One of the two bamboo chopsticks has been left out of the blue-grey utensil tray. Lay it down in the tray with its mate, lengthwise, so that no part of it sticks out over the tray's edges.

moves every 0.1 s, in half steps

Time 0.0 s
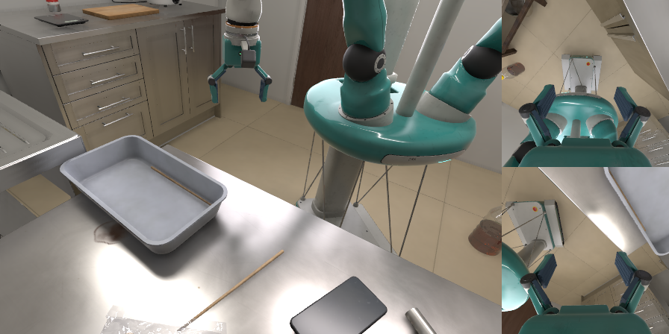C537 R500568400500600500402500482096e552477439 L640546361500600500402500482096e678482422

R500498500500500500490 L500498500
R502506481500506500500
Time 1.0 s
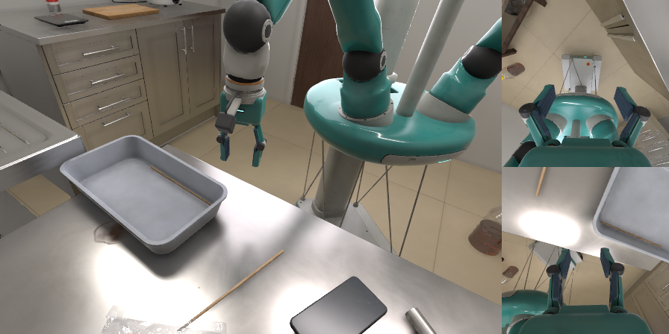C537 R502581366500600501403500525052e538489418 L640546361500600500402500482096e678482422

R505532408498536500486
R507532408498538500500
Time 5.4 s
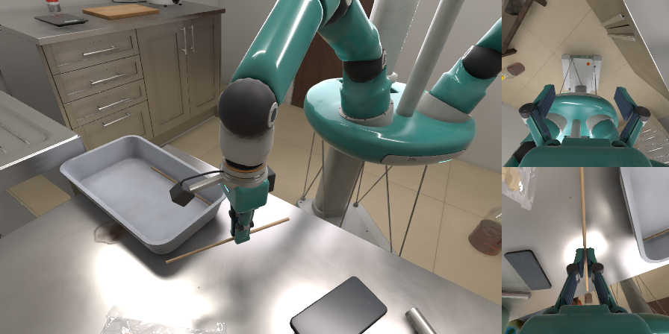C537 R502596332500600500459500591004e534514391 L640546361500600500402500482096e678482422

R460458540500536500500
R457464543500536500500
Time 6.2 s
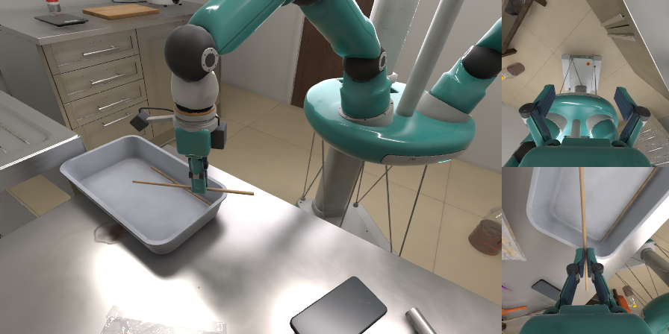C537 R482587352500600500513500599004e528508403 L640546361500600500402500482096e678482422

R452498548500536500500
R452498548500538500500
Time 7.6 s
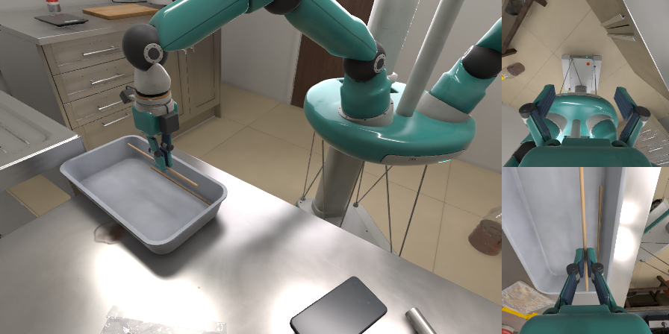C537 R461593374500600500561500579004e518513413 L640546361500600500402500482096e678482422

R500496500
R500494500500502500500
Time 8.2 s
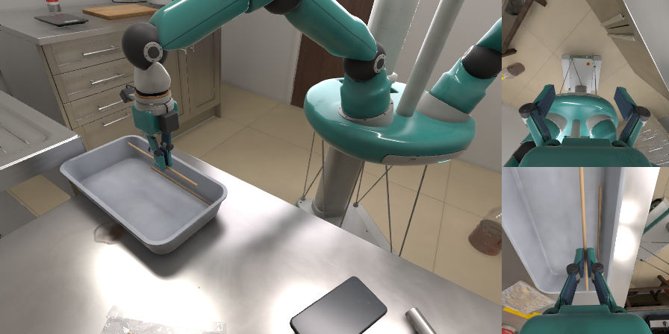C537 R461593374499600500562500578004e518513412 L640546361500600500402500482096e678482422

R500562502
R498574500
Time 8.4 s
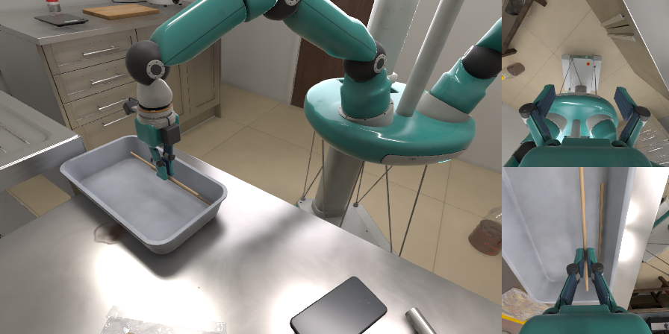C537 R461599374500600500562500578004e517516412 L640546361500600500402500482096e678482422

R498566500
R500548502
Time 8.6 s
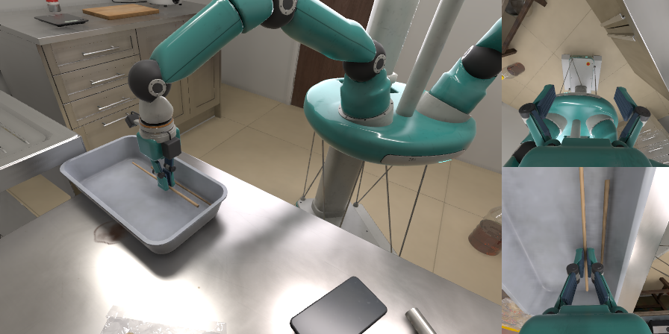C537 R461608374500600500562500578004e515520411 L640546361500600500402500482096e678482422

R500530500
R500512500
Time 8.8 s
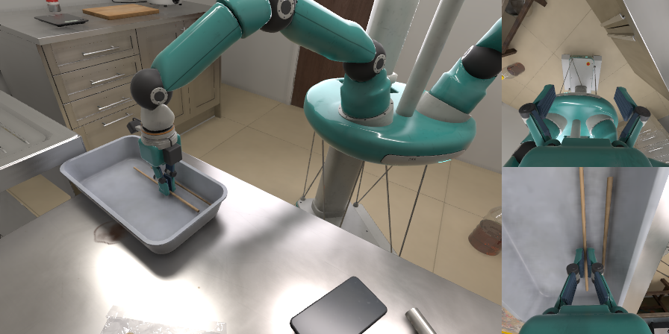C537 R461611374500600500562500578004e515521410 L640546361500600500402500482096e678482422

R500502500
hold
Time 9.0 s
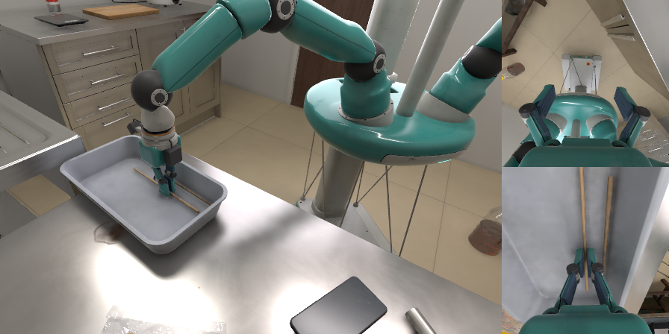C537 R461611374500600500562500578004e515522410 L640546361500600500402500482096e678482422

hold
R500498500500498500513
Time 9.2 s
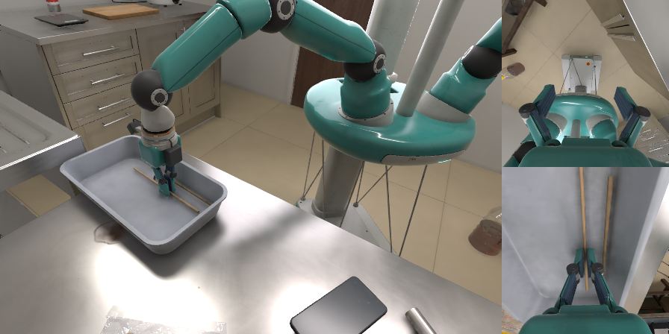C537 R461611374500600500562500578004e515522410 L640546361500600500402500482096e678482422

hold
hold
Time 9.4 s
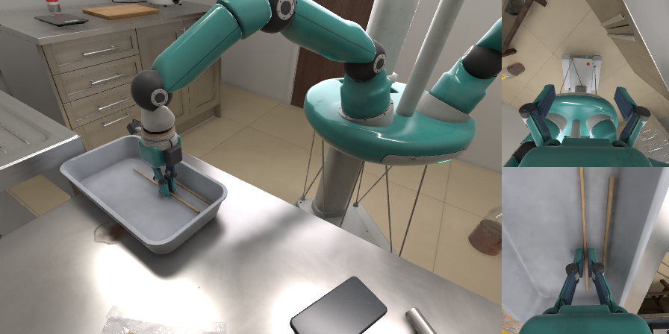C537 R461611374500600500561500579011e515522410 L640546361500600500402500482096e678482422

hold
hold
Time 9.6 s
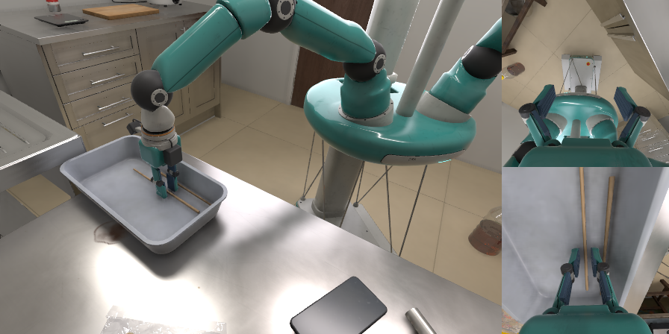C537 R461611374500600500561500579019e515522410 L640546361500600500402500482096e678482422

hold
R500484502
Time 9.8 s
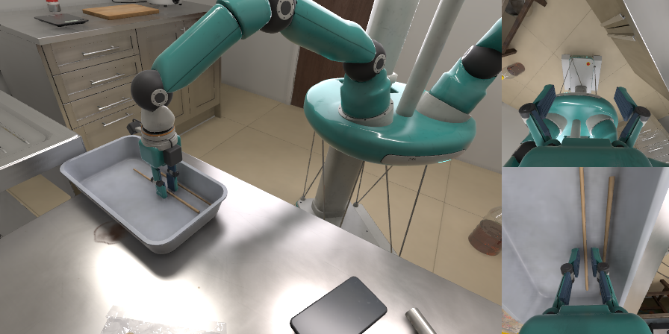C537 R461611374500600500561500579019e515522410 L640546361500600500402500482096e678482422

R500460502
R500434500
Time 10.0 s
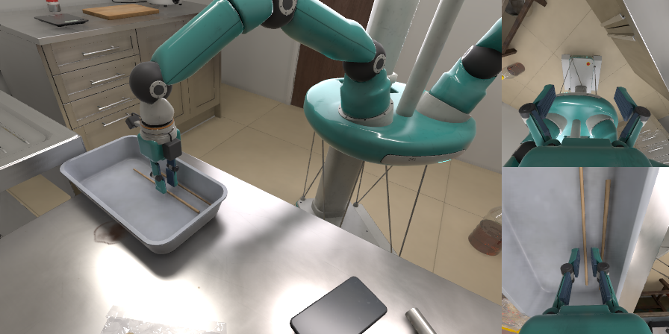C537 R461606374500600500561500579019e515520411 L640546361500600500402500482096e678482422

R500416500
R502408501500500500526
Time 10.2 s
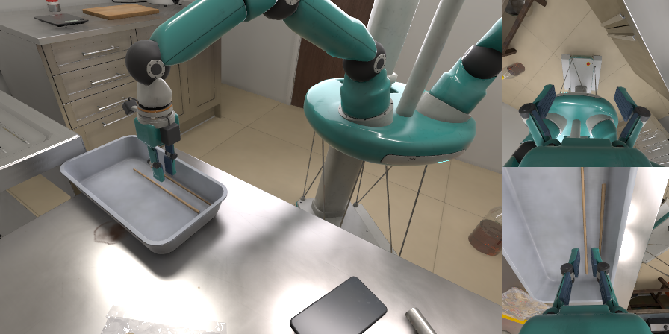C537 R461599374499600500561500579019e517516412 L640546361500600500402500482096e678482422

R510408506
R519414512
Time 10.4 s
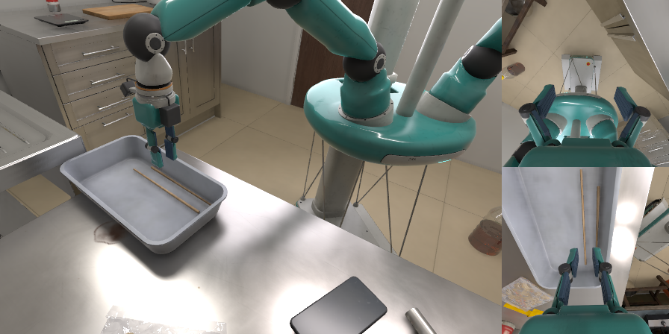C537 R462587375499600500561501579029e519511413 L640546361500600500402500482096e678482422

R529424520
R532438521
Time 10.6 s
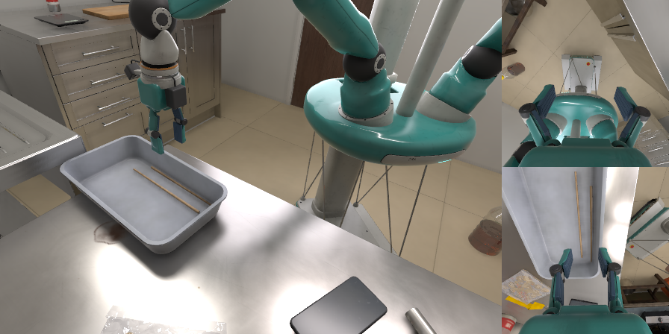C537 R465581376499600500561501579045e523505416 L640546361500600500402500482096e678482422

R531450519
R522466513
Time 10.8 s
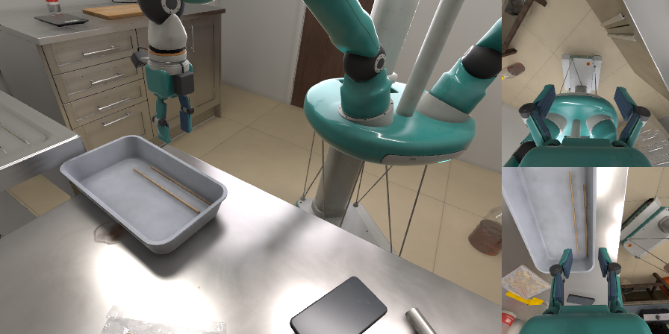C537 R468575378499600500561501579045e526500418 L640546361500600500402500482096e678482422

R510484506
hold
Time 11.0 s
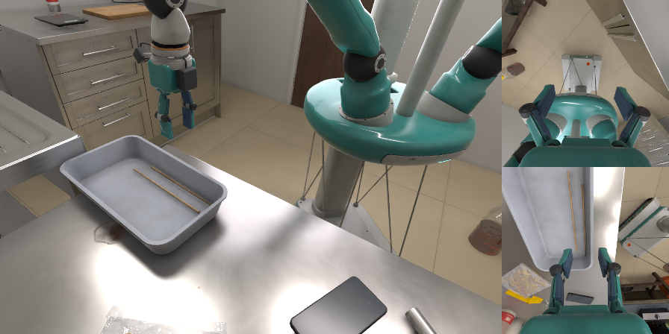C537 R470574379499600500561501579045e527498419 L640546361500600500402500482096e678482422

hold
hold
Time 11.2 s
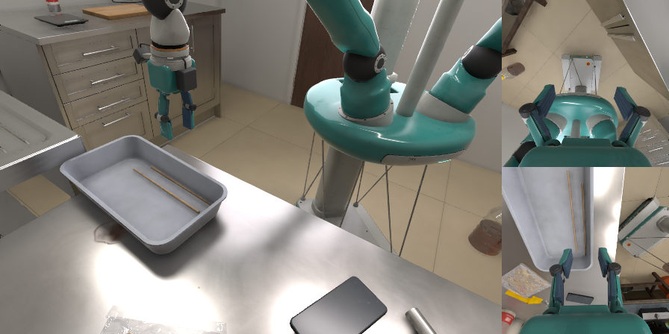C537 R470574379500600500561500579045e527498419 L640546361500600500402500482096e678482422

hold
hold
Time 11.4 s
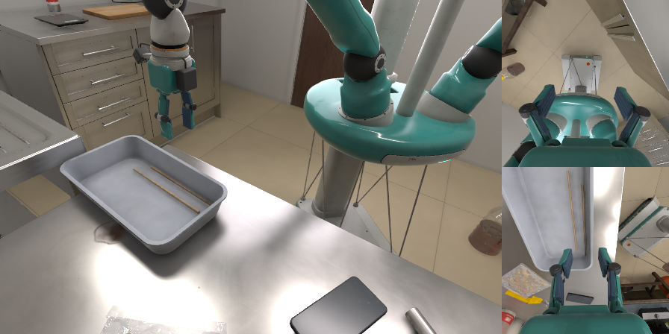C537 R470574379500600500561500579045e527498419 L640546361500600500402500482096e678482422

hold
hold
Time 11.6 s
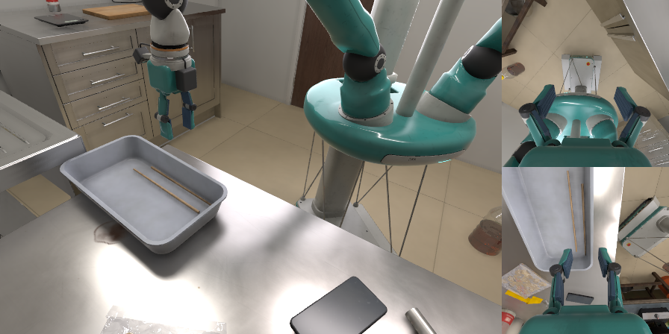C537 R470574379500600500561500579045e527498419 L640546361500600500402500482096e678482422

hold
hold
